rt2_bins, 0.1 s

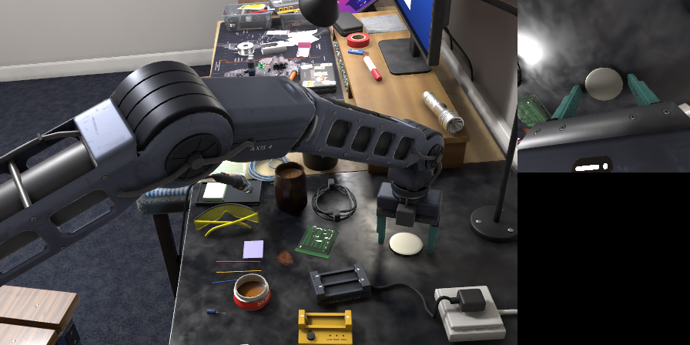R 849 573 11, 0 0 -100, 99 -17 0, 83. Camera 797 -270 800, -21 78 -59, 98 20 -9

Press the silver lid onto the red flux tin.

0 128 128 128 128 128 128 135
